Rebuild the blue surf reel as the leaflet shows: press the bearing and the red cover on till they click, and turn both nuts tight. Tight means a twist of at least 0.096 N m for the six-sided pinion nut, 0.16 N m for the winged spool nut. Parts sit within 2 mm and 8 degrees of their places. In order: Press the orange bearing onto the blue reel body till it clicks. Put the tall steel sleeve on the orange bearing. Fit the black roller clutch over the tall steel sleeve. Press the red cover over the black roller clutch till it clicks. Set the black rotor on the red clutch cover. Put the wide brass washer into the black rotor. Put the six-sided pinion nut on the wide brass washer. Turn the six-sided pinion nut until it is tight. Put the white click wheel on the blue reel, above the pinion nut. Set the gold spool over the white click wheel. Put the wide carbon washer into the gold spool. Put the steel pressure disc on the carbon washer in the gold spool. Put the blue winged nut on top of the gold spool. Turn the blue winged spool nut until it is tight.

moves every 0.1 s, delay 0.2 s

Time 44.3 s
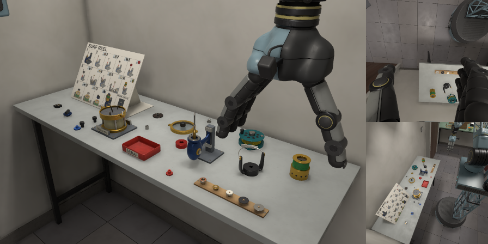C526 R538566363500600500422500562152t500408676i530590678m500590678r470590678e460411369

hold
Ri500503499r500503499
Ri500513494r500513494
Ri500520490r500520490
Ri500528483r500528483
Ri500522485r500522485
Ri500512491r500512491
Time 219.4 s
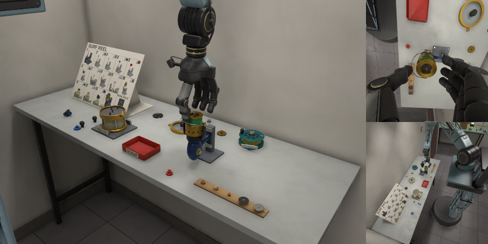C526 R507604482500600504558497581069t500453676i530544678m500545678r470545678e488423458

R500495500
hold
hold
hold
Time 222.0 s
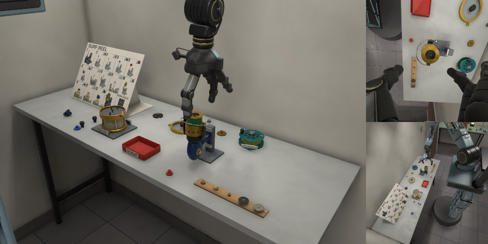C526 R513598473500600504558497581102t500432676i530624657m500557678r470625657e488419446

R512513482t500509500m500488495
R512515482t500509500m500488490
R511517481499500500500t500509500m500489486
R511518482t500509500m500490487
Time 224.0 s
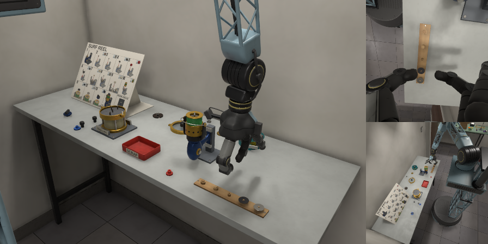C526 R536634438499600502558499581036t500468658i530625657m500527660r470625657e502456417

R508512490499500499500t500502500i500499500m500501500r500500499
R507511490i500501499m500502501r500501499
R506509491
R504509492
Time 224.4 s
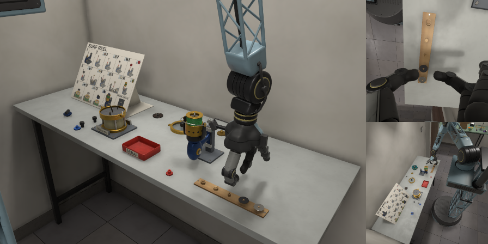C526 R539639434500600501558499581033t500470658i530624657m500527660r470624657e502461414

R504508494
R504506495499500500500
R503505496
R502504497
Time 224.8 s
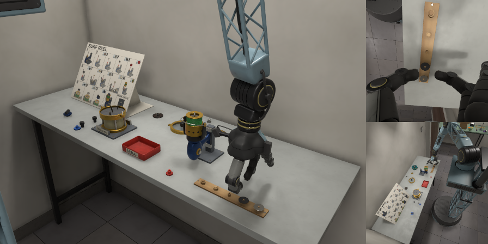C526 R541641432500600500558500581034t500470658i530625657m500527660r470625657e502465412

R502503497
R501502498
R501501498
hold
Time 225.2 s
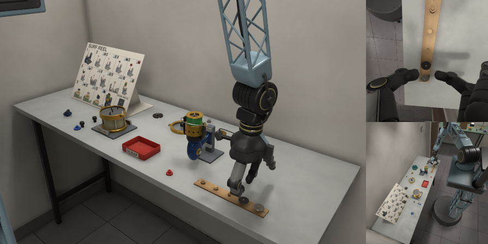C526 R542643430500600500558500581034t500470658i530625657m500527660r470625657e503467412

R500500499
hold
hold
R500500500
hold
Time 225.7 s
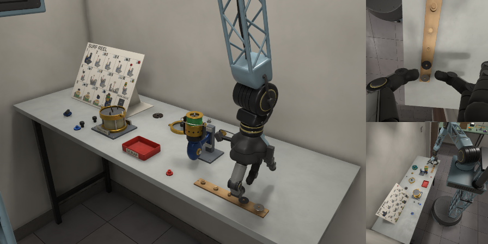C526 R542643430500600500558500581034t500470658i530625657m500527660r470625657e503467411

hold
R500501500
R500508500
R500517500
R500524500
R500524500
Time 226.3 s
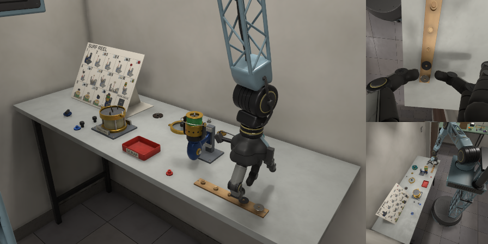C526 R542648430500600500558500581034t500470658i530625657m500527660r470625657e503470411

R499518500
R499510500
R500504500
hold
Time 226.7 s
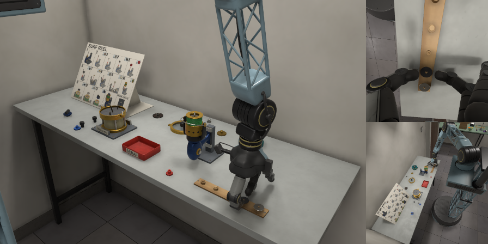C526 R542654430500600500558500581034t500470658i530625657m500527660r470625657e503477412

hold
Rt500502500m500498500
Rt500505500m500495500
hold
Rt500504500m500495500
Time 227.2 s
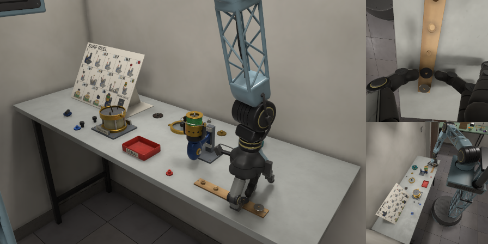C526 R542654430500600500558500581030t500472658i530625657m500526660r470625657e503478412

Rt500503500m500495500
Rt500503500m500495500
Rt500499499i500499501m500498499r500499501
Rt500500498i500494505m500497498r500494505
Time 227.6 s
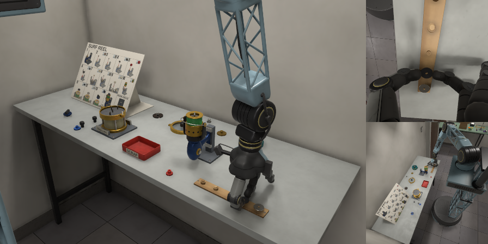C526 R542654430500600500558500581022t500475659i530625657m500521661r470625657e503478412

Ri500493506r500493506
Rt500503499i500492506m500497499r500492506
Ri500492506r500492506
Ri500492506r500492506
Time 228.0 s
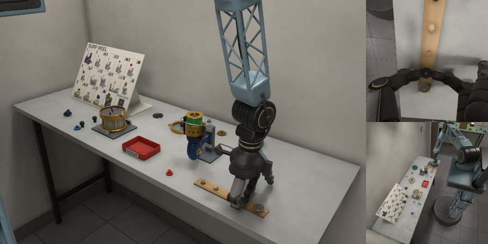C526 R542654430500600500558500581020t500476657i530617663m500519659r470617663e503478412

Ri500492505m500498500r500492505
Ri500493504m500498500r500493505
R499499500i500495503r500495503
R499496500
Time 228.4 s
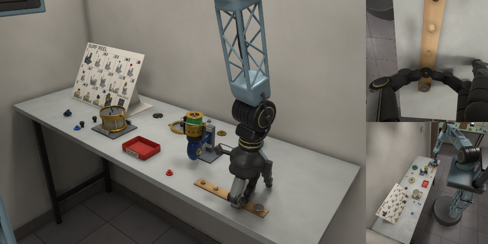C526 R542654430500600500558500581018t500477657i530608669m500518659r470608669e503478412

R499490501t500502500m500497499r500498501
R498482503
R494474509
R490467517
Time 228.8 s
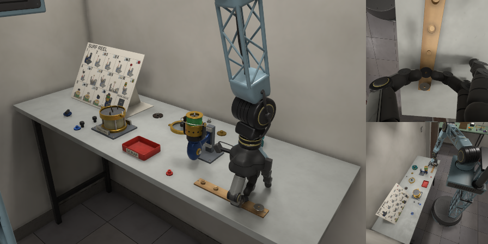C526 R541649431500600500558500581018t500477658i530606670m500518659r470606671e503474413

R483461526
R478456534
R474453539e492448535
R472452542e489450536
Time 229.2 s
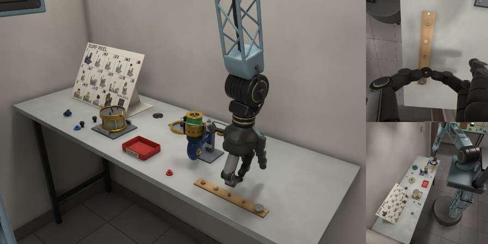C526 R535635440501600500558500581018t500477658i530606671m500518659r470606671e502457423

R472453542
R472453542
R472455542
R471459543
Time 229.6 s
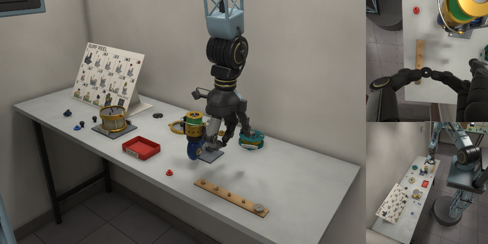C526 R524616457501600500558499581018t500477658i530606671m500518659r470606671e497436439

R472469543
R473482541
R477493534
R483498526
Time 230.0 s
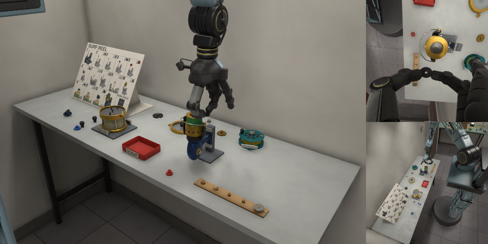C526 R512603474501600500558500581018t500477658i530606671m500518659r470606671e489423454

R489500517
R493500510
R496500505
hold
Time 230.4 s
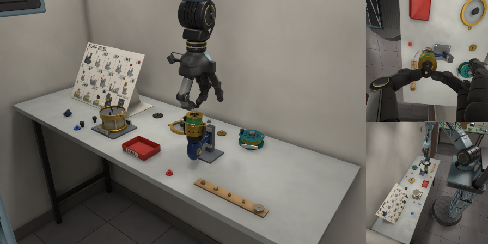C526 R507602482500600500558500581018t500477658i530606671m500518659r470606671e486422462

hold
hold
hold
hold
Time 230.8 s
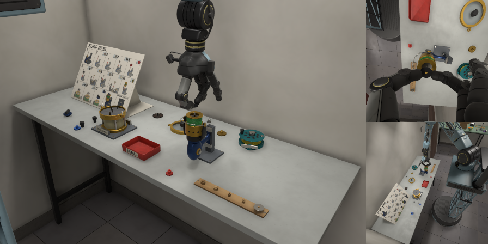C526 R507602482500600500558500581018t500477658i530606671m500518659r470606671e486421463

R501507500
R502513500
R502516500
R502513500500500499500
R500510499
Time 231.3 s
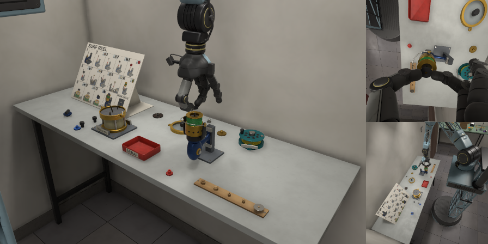C526 R507606483500600500558500581018t500477658i530606671m500518659r470606671e488425464

R500506500
R500503500
hold
hold
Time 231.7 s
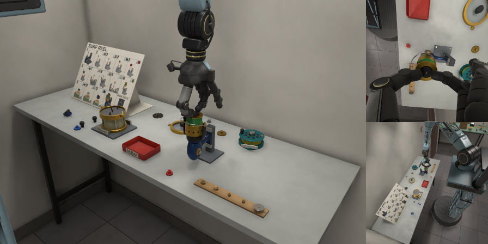C526 R507610483500600500558500581018t500477658i530606671m500518659r470606671e488428466

hold
hold
Rm500497499
Rt500501500m500499500
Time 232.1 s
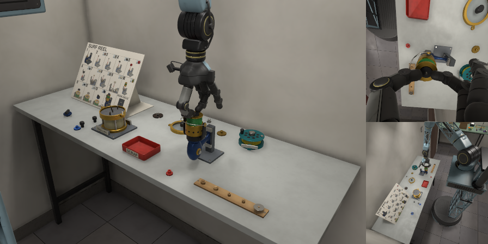C526 R507610482501600500558500581018t500477658i530606671m500518660r470606671e488428466

Rt500499500m500501500
hold
Rt500498500m500502500
Rt500498500
Rt500496500i500508495m500505500r500508495
Rt500495500i500513491m500507500r500513491
Rt500496500i500514490r500514490
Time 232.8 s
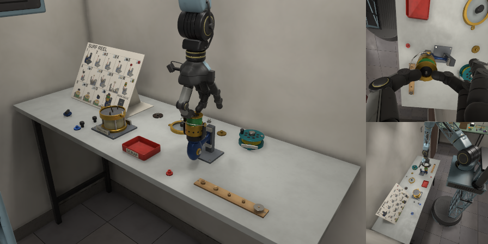C526 R507610482501600500558500581025t500474658i530610668m500522660r470609669e488428466

Rt500498500i500511492r500511492
Ri500507495r500507494
Ri500504497r500504497
Rr500501499
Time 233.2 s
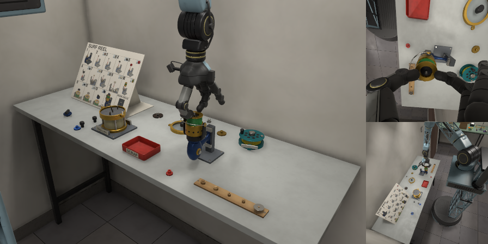C526 R507610482501600500558500581032t500471658i530623658m500527660r470623658e488428466

Ri500501499r500504496
Rr500503497
Rr500503497
Rr500504496
hold
R500496499
R501489498
R506484492
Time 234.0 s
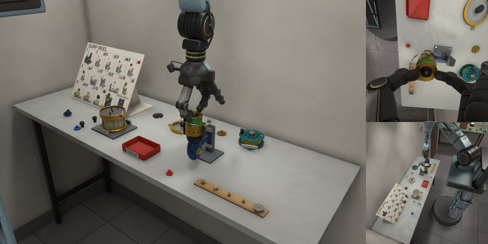C526 R507609482500600500558500581032t500471658i530625657m500527660r470622660e488427466

R512483484500499500500
R519492473500498501500
R526504464500497501500
R531518458500497500500e519521450
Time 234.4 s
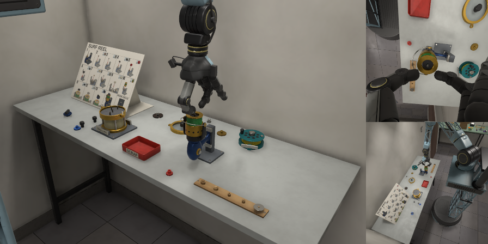C526 R510604478501600500557500582032t500471658i530625657m500527660r470622660e488423457

R533528455500497500500e521531450
R533534454501498500500e520538452
R533536455501497500500e517541455
R532537455500497499500e513541456
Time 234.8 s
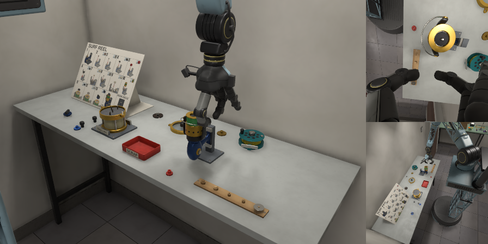C526 R523612461500600500554501584032t500471658i530625657m500527660r470622660e496435436

R532537456500497499500e510542455
R531536456500497499500
R531535457
R528532461500498499500
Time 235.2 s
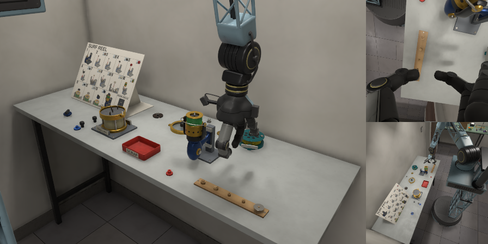C526 R536627443499600500550500586032t500471658i530625657m500527660r470622660e501453417

R524528467500498499500
R519521474500498499500
R514516481
R510510488500499499500
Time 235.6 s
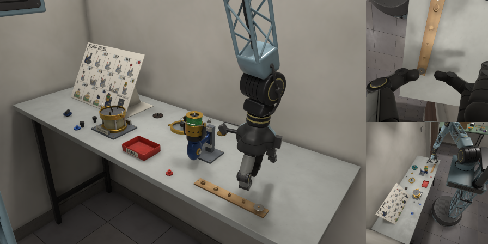C526 R547639427499600500548500588032t500471658i530625657m500527660r470622660e501468404

R506506493
R503502496
hold
hold
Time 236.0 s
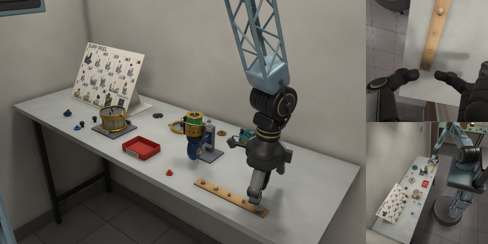C526 R551643423500600500546500589032t500471658i530625657m500527660r470622660e501472401

hold
R500500500
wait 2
R500509500
R500518499
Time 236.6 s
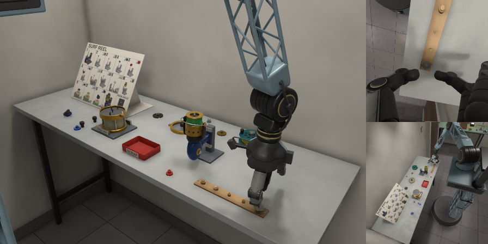C526 R551643422500600500546500589032t500471658i530625657m500527660r470622660e501472401

R499525499
R500523499
R499518500
R500510501
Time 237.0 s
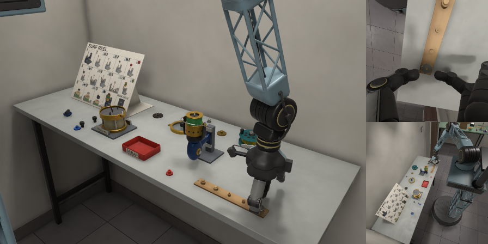C526 R551652422500600500547500588032t500471658i530625657m500527660r470622660e501480401

R500504501
hold
R500500500
Rt500504500m500497500r500503497
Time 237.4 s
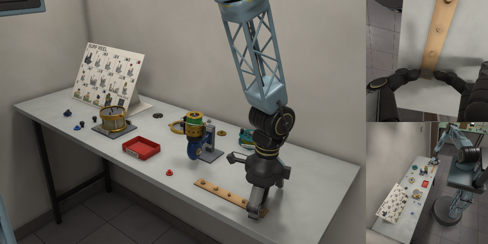C526 R551655422500600500547500589032t500471658i530625657m500527660r470622660e501483402

Rt500505500m500495500
hold
Rt500503500m500495500
Rt500503500m500495500
Rt500498500m500499500
